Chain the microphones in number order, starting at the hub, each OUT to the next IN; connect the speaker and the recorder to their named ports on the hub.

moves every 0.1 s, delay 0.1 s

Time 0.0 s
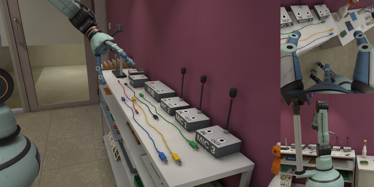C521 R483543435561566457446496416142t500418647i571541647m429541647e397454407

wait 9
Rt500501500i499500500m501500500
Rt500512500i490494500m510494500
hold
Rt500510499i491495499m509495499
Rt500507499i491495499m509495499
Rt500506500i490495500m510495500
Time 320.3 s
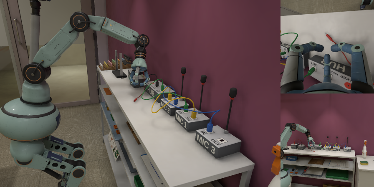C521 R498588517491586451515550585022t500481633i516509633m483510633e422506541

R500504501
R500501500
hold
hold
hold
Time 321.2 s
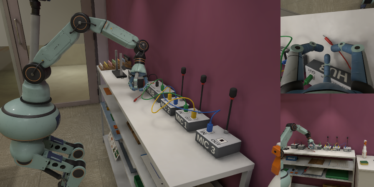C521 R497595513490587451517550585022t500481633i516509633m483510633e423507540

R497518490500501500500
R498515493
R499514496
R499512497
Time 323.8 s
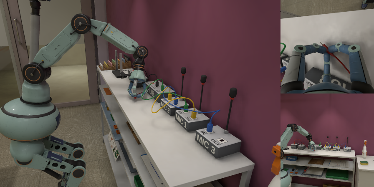C521 R495601509489587451518550585008t500489631i512505632m488506632e425509538

R500493500
hold
Rm503499499
hold
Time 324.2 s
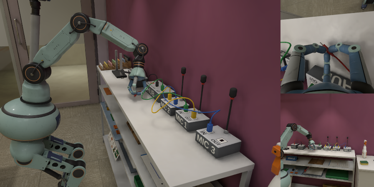C521 R495598509489587451518550585009t500488631i512506632m488506632e423507538

R500499500500501499500t500501500
R501493501503502494500i496499498m503499498
R502487503506504489500
R502482505508505487500
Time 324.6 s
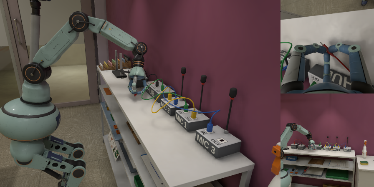C521 R496596509494588454523546586008t500489631i512506632m488506632e422506538

R503482506509505486500
R504482507510506486500
R504483507511506487500
R504484508511506487500
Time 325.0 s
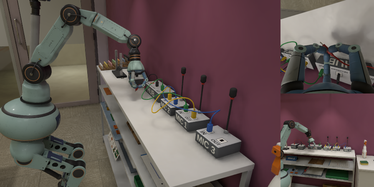C521 R498589512509594466538528588008t500489631i511506632m488505632e413498536

R504485509511506487500
R505485511512506487500
R505487511512505488500
R505489512512505489500
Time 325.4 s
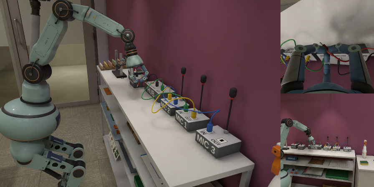C521 R500582517526595481549504587008t500489631i511506632m488505632e405492535

R506490513513506489500
R507491514514506489500
R506493515514505490500
R506494515514505490500
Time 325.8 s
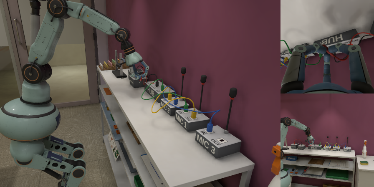C521 R503578523540591496555479581008t500489631i511506632m488505632e399489534

R506495515514505490500
R507496516514505491500t500500499
R507497516515504492500
R507499516516504492500
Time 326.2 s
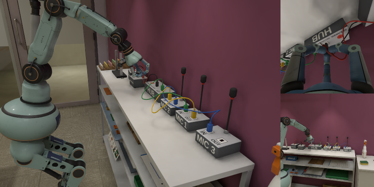C521 R507576531553584511556455569008t500489630i511505632m488505632e396487534

R507500516516504492500
R508501516516504492500t500500501
R509502516516504493500
R509505514517503494500m504499498
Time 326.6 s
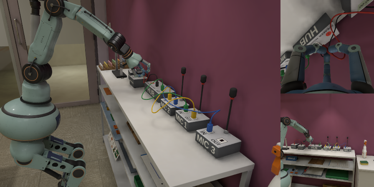C521 R510576538564572526553434553008t500489630i511505632m488505632e396487534

R510507513517503494500
R513508511514502494500t500501500
R515507511511501495500
R515506509
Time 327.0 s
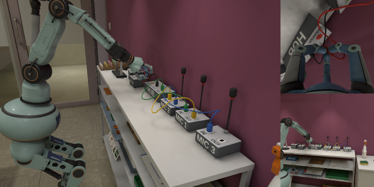C521 R516579544570560538549420535008t500489630i511505632m488505632e401490533

R514505506502500499500i496500498
R509503503t500499500
R504501502
R501500501
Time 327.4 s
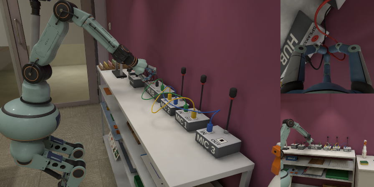C521 R521580546571557541548418532008t500489630i511506632m488505632e407493532

hold
hold
hold
R502504500497500504500
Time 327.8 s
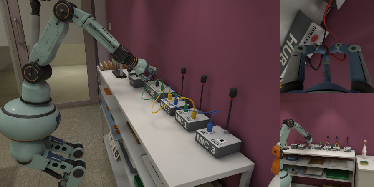C521 R521580546571557541547418532008t500489630i511506632m488505632e407493532

R504508500494500508500
R503508500495500506500
R501506499497500502500i497499498
R500504499
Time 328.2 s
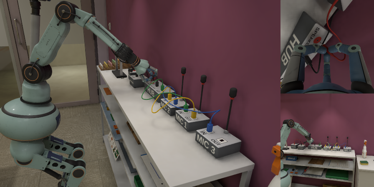C521 R522583546567565537554424537008t500489630i511506632m488505632e408494533

hold
hold
hold
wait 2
R494500498
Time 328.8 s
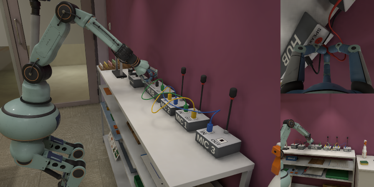C521 R522584546567565536554424537008t500489630i511506632m489505632e409495533

R488499497500501500500
R486498496500505500500
R486499496500510501500
R487500497500514501500t500500501i496498498
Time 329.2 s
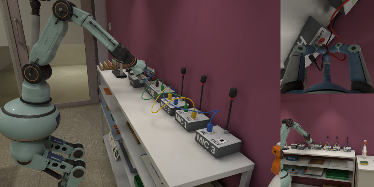C521 R517584544569565533555424534008t500489630i511506632m489505632e406493533

R487500497500515500500
R488500497500514500500
R491500497500512500500
R495501499499507500500
